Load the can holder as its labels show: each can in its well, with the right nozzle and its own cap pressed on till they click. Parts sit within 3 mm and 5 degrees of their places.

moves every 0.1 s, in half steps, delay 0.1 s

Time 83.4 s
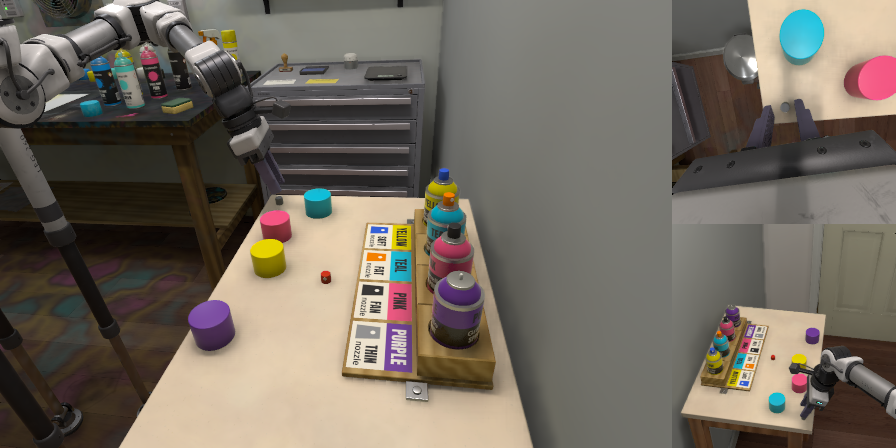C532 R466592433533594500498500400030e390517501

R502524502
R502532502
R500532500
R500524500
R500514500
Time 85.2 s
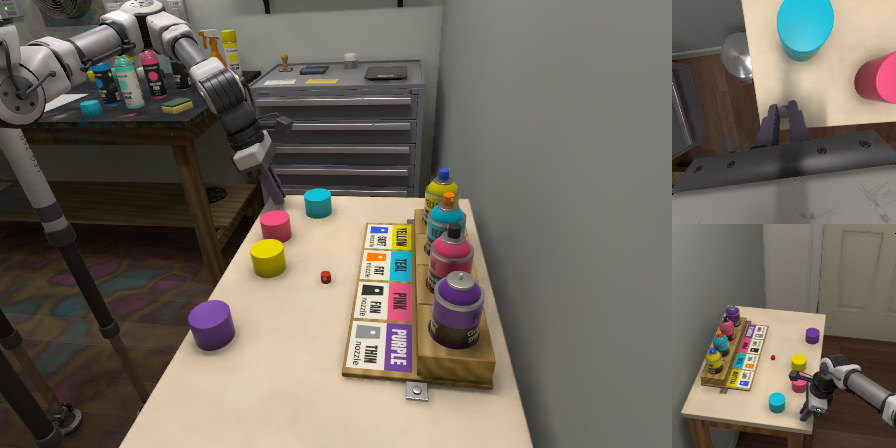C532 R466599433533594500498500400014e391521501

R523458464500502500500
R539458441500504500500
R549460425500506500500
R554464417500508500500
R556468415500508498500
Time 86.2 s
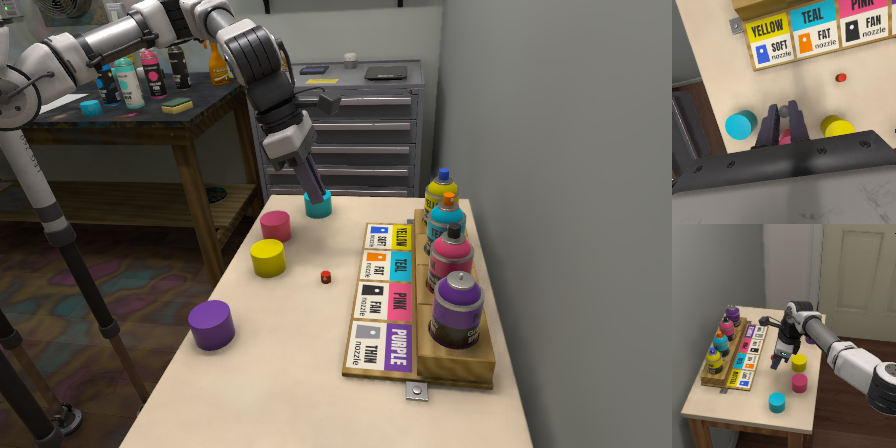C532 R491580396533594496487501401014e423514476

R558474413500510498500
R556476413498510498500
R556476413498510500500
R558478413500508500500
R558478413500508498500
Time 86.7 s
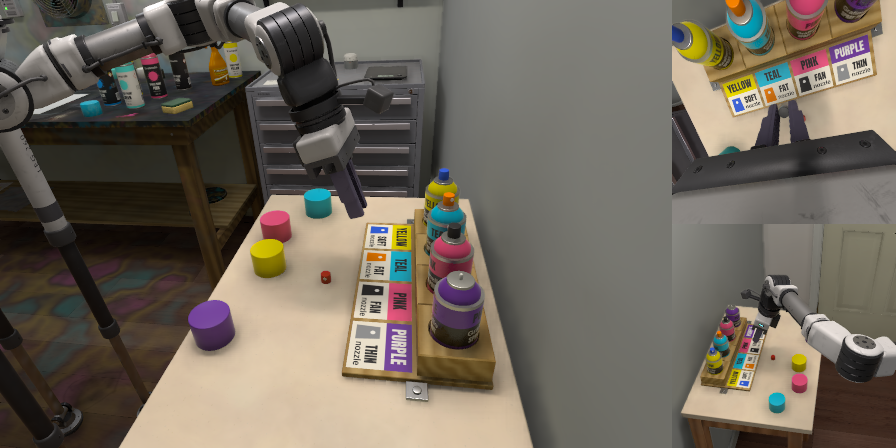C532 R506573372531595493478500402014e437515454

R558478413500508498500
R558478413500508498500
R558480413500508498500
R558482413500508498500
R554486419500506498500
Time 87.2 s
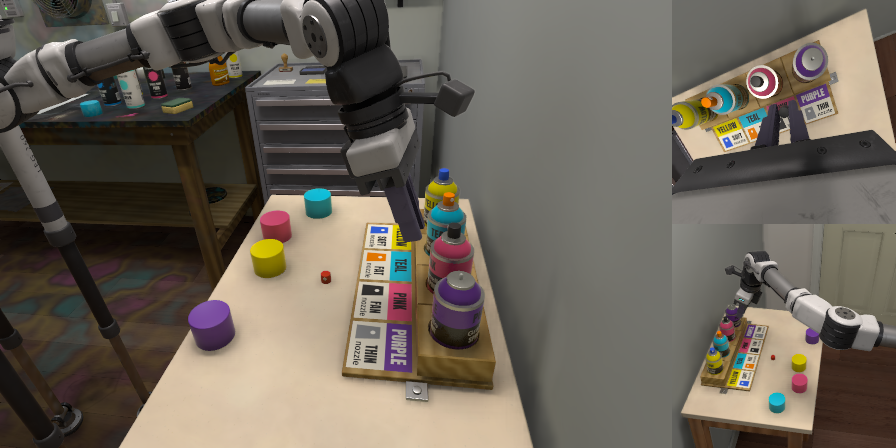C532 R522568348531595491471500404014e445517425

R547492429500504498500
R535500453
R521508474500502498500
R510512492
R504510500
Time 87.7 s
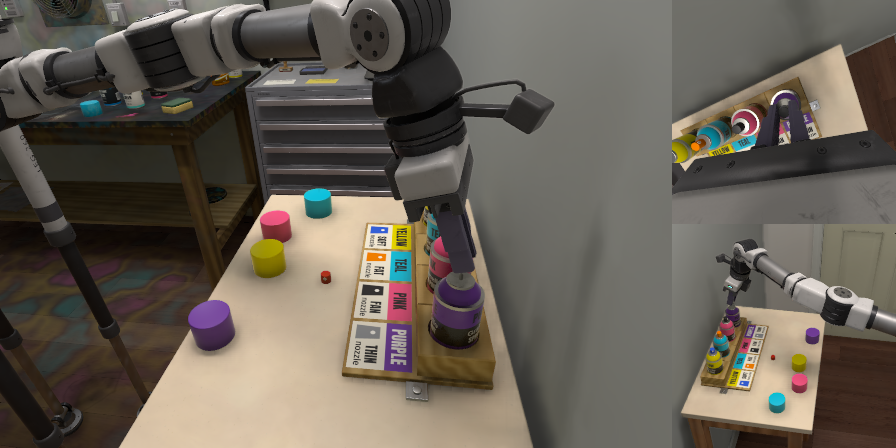C532 R531567334531595490468500405014e443522396

hold
R500502500
hold
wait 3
R498500500
R498502500
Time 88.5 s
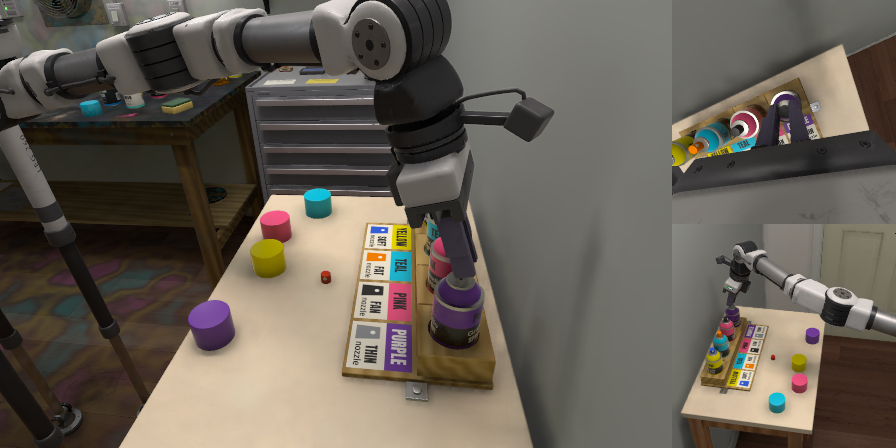C532 R531569334531595490468501405014e443522396

hold
hold
hold
R502502500
hold
R500504500
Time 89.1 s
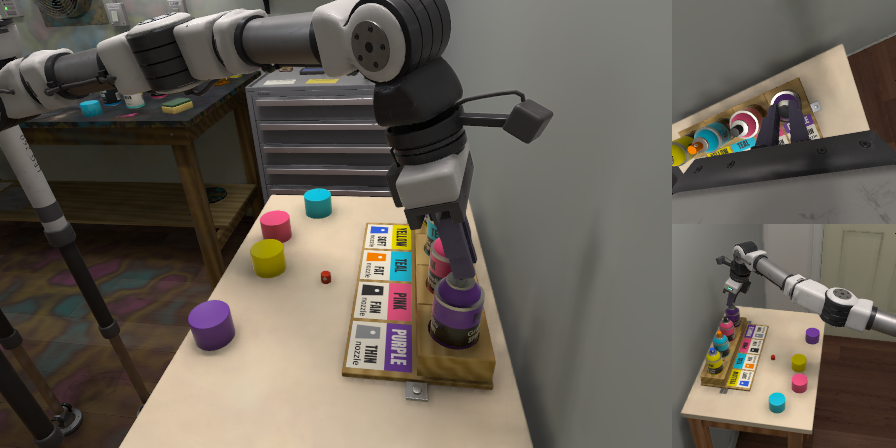C532 R531569334531595490468501405014e443523397

R500508500
R500510500
R500512500
R500518502
R500526502500500502500
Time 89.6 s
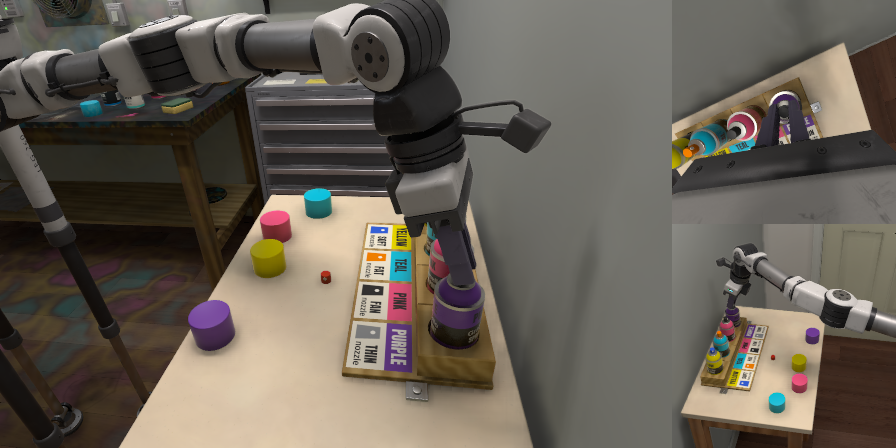C532 R531571334531594490468501405014e444523397

R500540502502500504500
R500552500504500506500
R500554500
R500548500
R500536500
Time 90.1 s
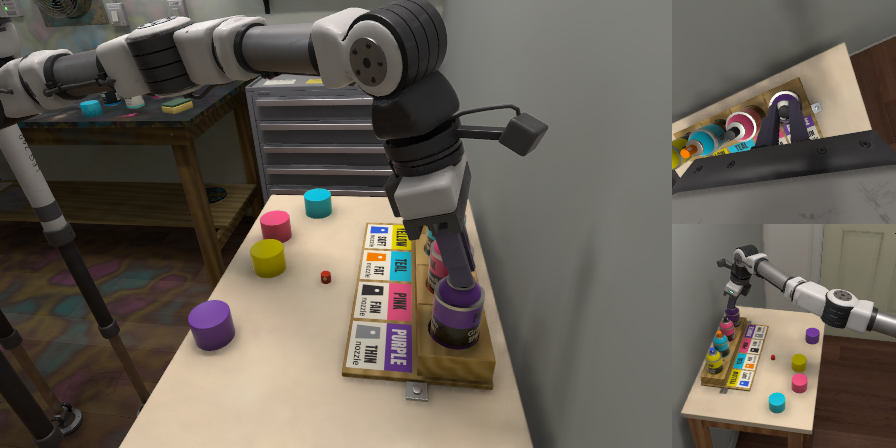C532 R531572334532594490468500405014e444524396

R500520500502500504500
R500504500500500502500
R502490500500500500500
R502482500
R500480500
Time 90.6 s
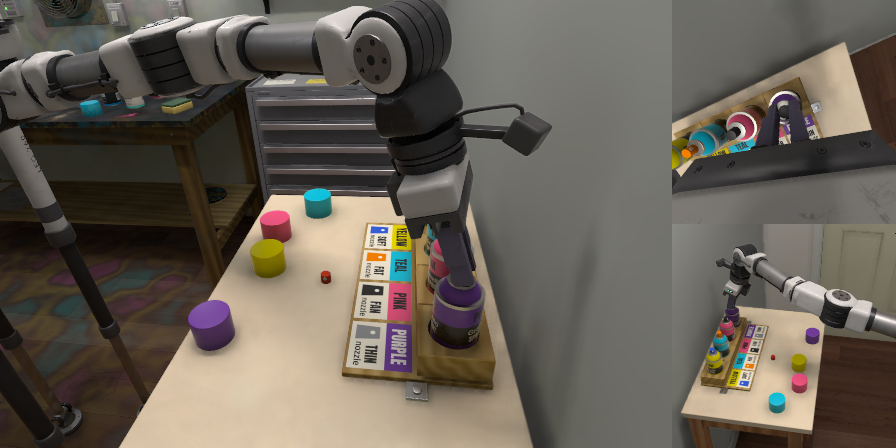C532 R531571334531595490468500405014e444524397

R498490500
hold
hold
hold
R500504500
R500508500
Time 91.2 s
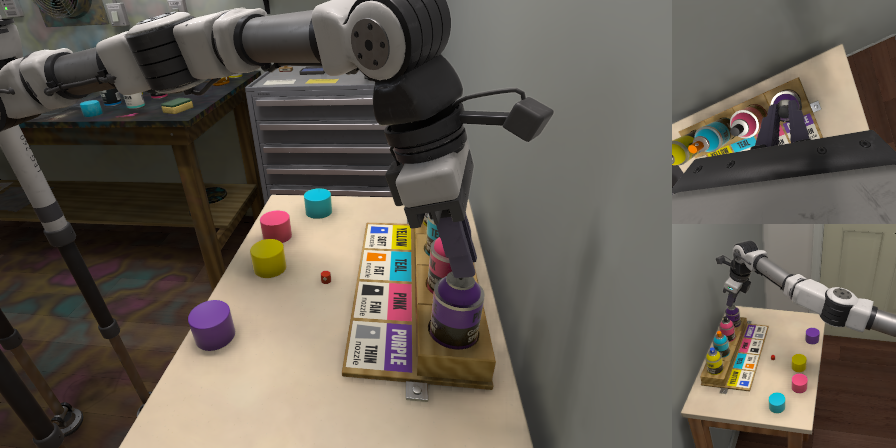C532 R531569334531595490468501405014e443522397

R500510500
R500510500
R500510500
R500512502
hold
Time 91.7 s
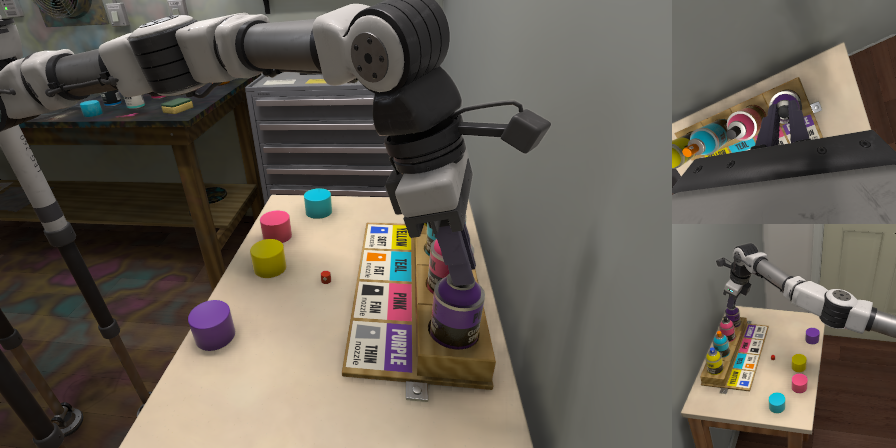C532 R531571334531595490468501405014e444523397

hold
R502504500
hold
hold
R500502500500500500516
R500500500
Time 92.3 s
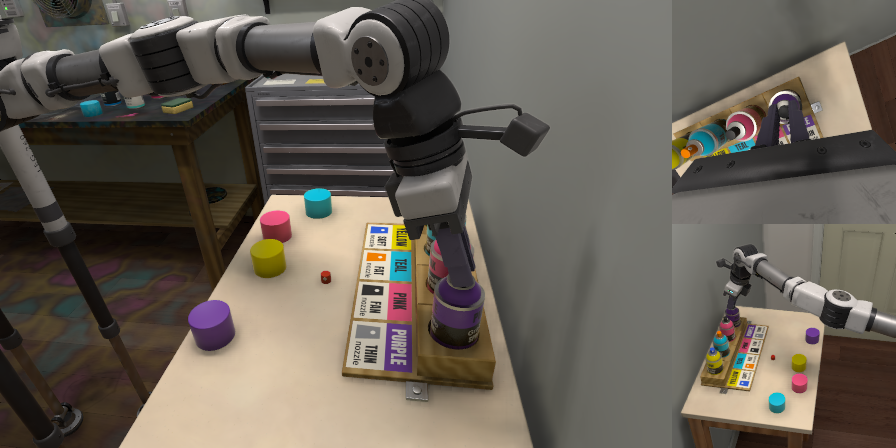C532 R531572334531595490468500405014e444524397

R500498500
hold
hold
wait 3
R502492500
R504484498
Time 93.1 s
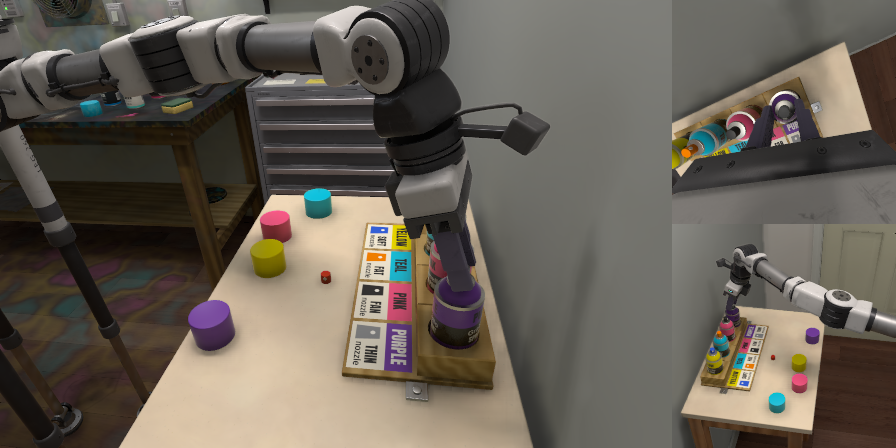C532 R531571334531595490468500405030e444524397

R506480498
R506480496
R504484498
R502490500500500500470
R502494500
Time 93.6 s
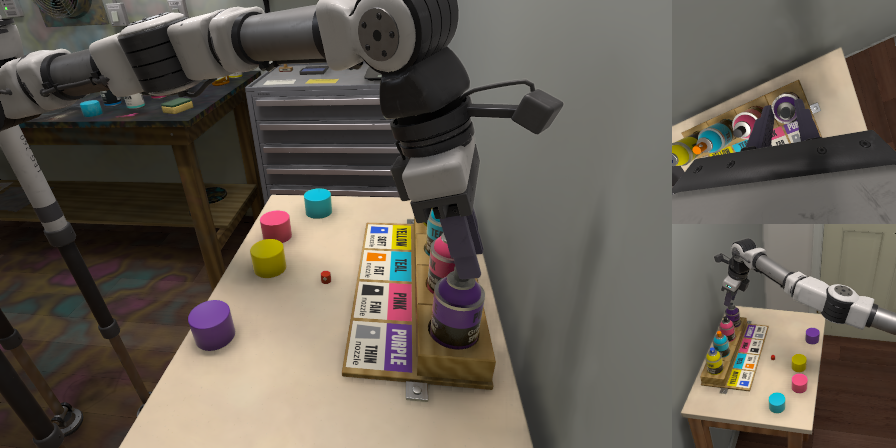C532 R532567333531595490468500405030e442522393

hold
hold
hold
hold
hold
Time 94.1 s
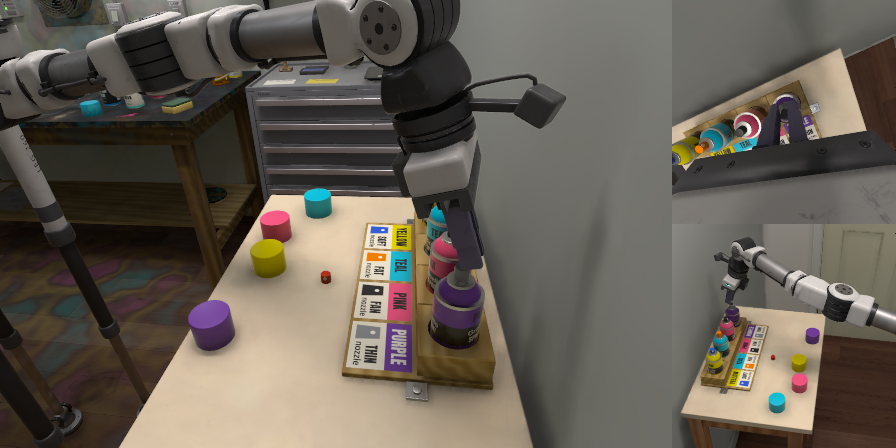C532 R532566333531595490468500405004e442522392

hold
hold
R500504500
R500508500
R500512500
R500514500
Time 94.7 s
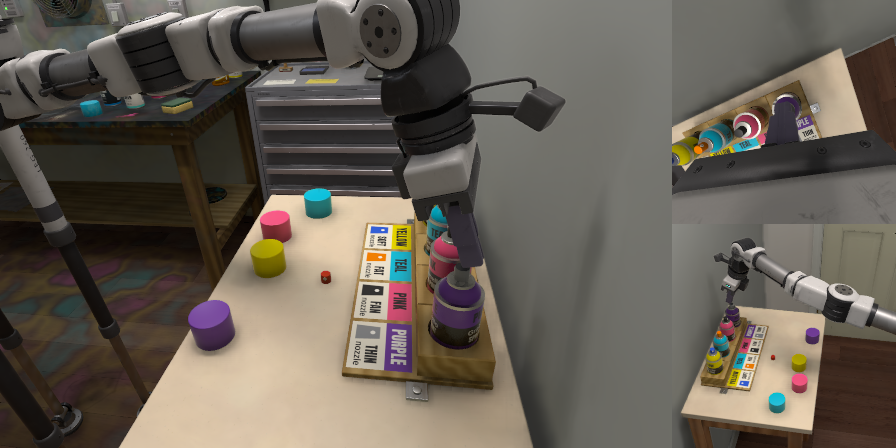C532 R532567333531595490468500405000e442522392

R498518500
R498528500502500502500
R500542500502500504500
R500554500502500506500
R500558500
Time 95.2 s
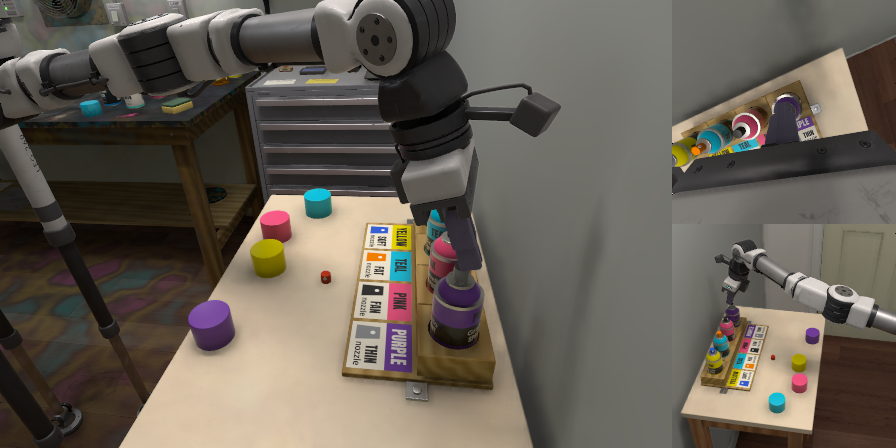C532 R532568334532594490468500405000e442523393

R500556500
R500544500
R500528500502500504500
R500514500502500502500
R500500500502500500530
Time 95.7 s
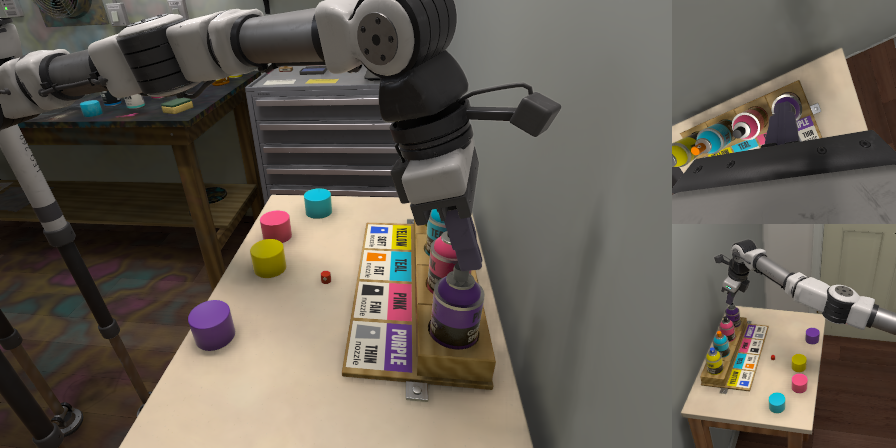C532 R532568334531594490468500405000e442523393

R500494500
R500492500
R500492498
hold
hold
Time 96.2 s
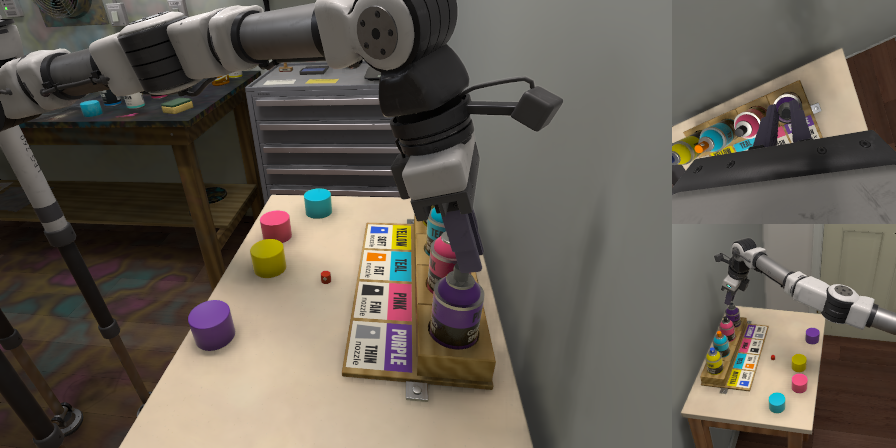C532 R532566334531594490468501405025e442522393

hold
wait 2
R496508500
R494516502498502502500
R494520504
R494518502500500500500
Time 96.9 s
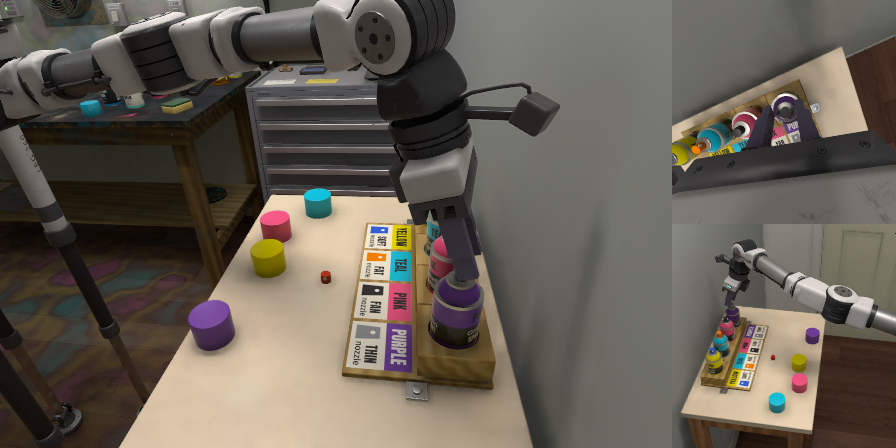C532 R532568334531595490468500405030e443523395

R496512500
R498508502
hold
hold
hold
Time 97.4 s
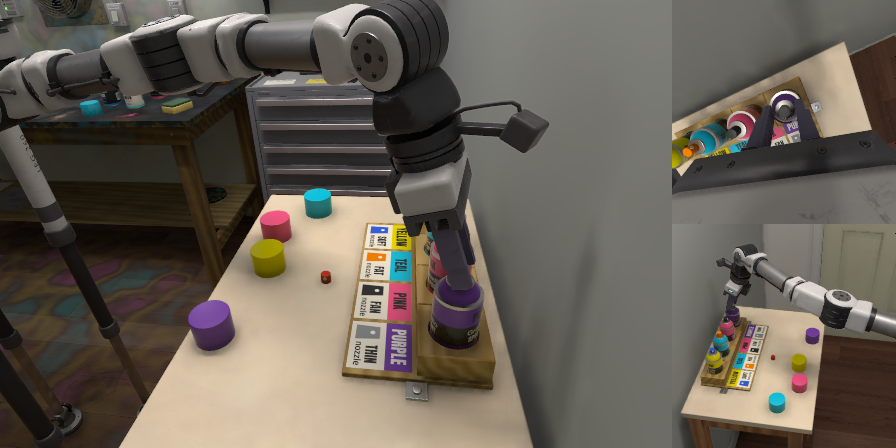C532 R531571334531595490468500405030e444523398

R498500498500500500470
hold
hold
hold
hold
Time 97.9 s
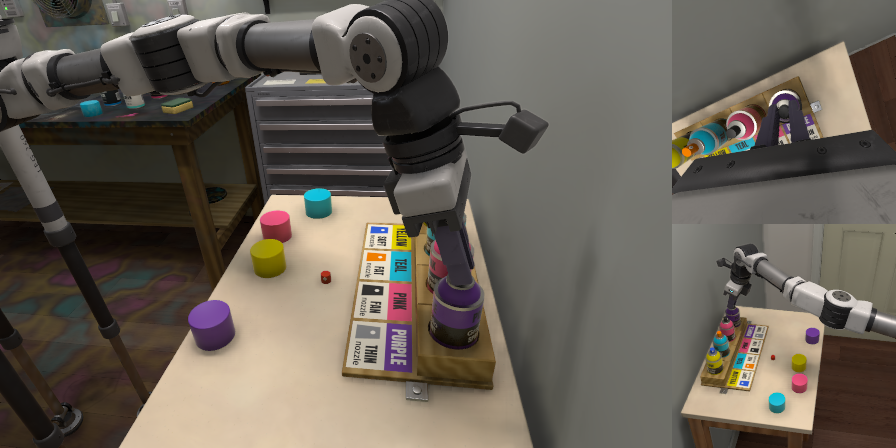C532 R531571334531595490468500405014e444523398

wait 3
R500496500
R500492500
R500488500
R500488500
R500490500
R500492500
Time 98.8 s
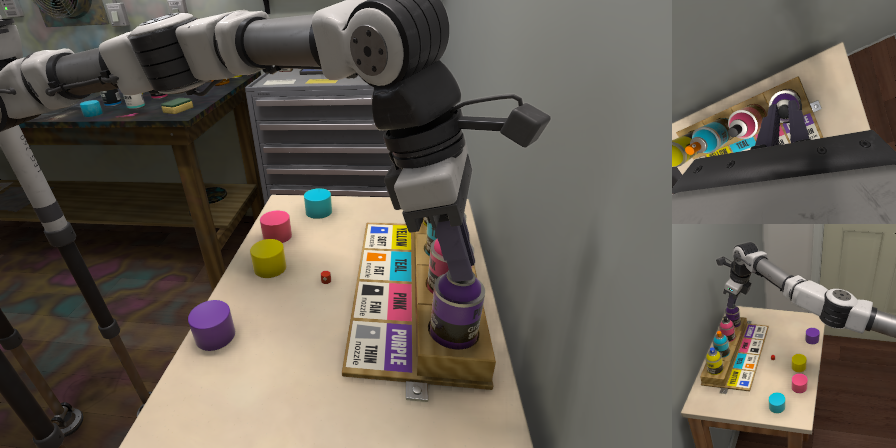C532 R531570334531595490468500405014e444523398

hold
hold
hold
R500506500
R500514500500500500516
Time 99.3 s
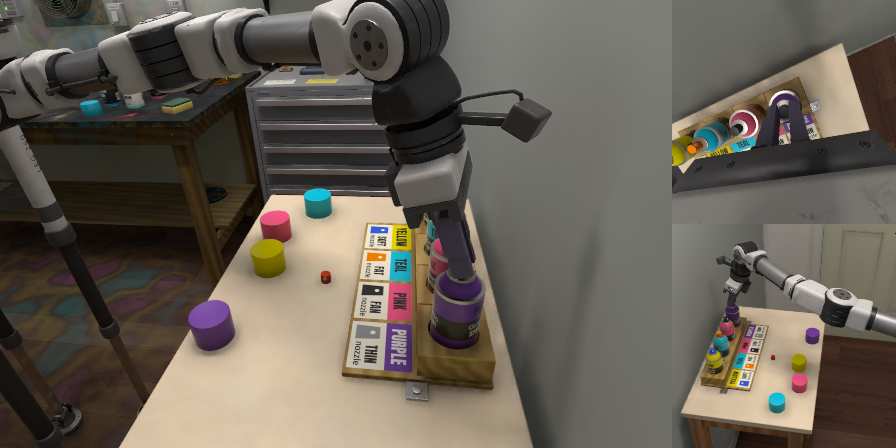C532 R531569334531595490468500405014e443522397

R500512502
R500506502
hold
R500502500
hold
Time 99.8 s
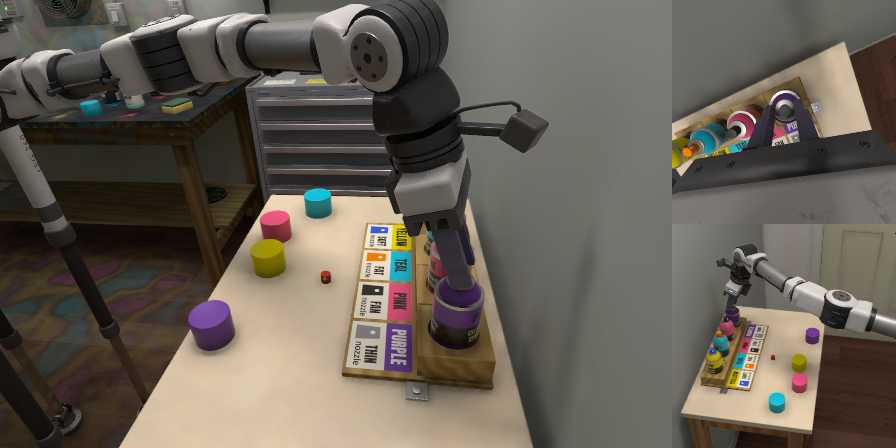C532 R531571334531595490468500405028e444523398

hold
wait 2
R500488500
R496476502500500500540
R482472512
R465476525
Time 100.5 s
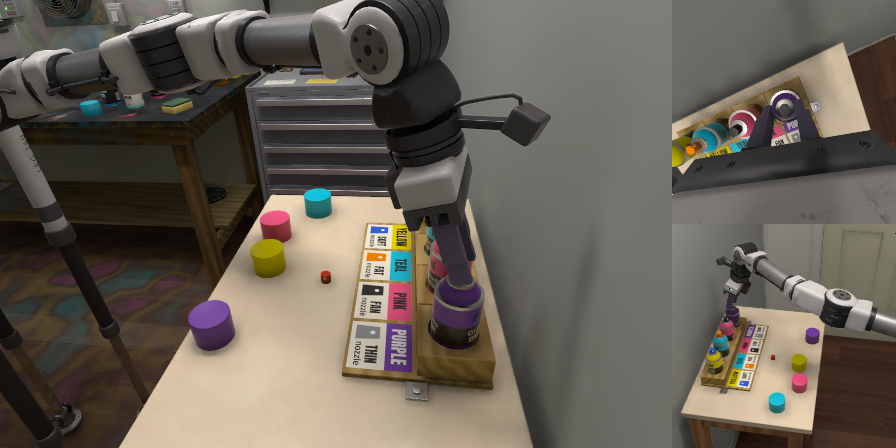C532 R530569334531595490468500405030e444522398

R445492543
R427506557500498500500
R417518564
R413524566
R411528564500498502500
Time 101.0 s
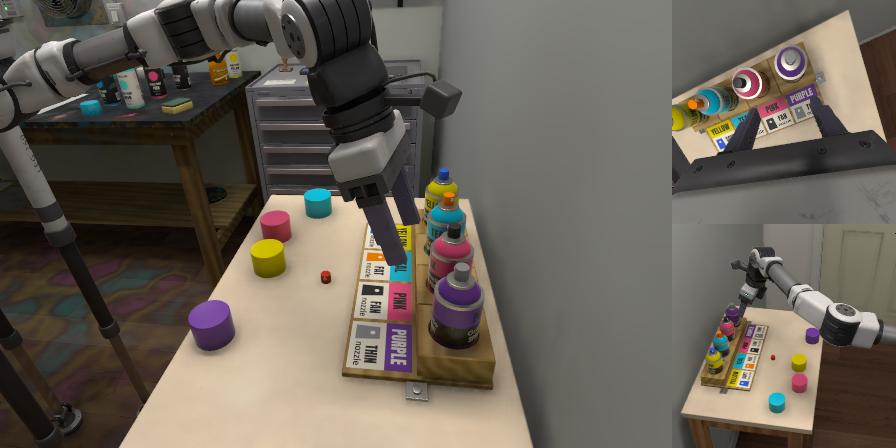C532 R515567346532594490468501405070e445516426

R413530564
R413530564500498500500
R413532564
R413534564
R417536564500498502500
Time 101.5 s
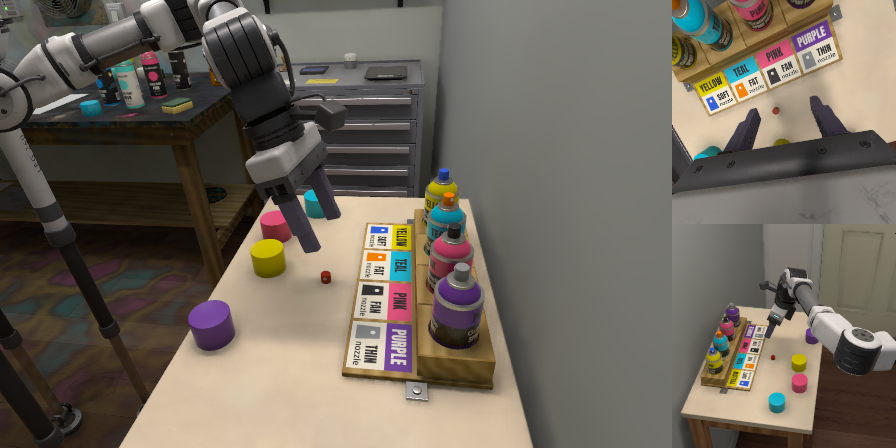C532 R491575364533594490470501405070e437513452

R421538558
R429538553
R449534537
R472530521
R488522510
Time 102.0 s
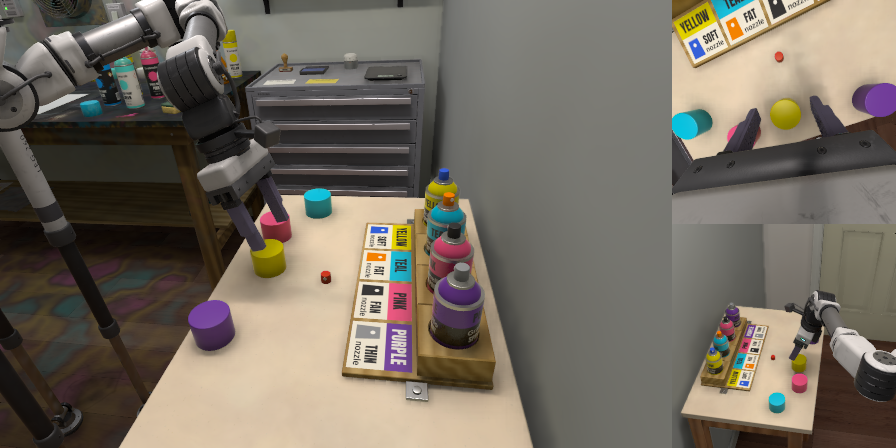C532 R471585378533594490471500404070e428513469

R498514502
R500506500
hold
hold
R502508500
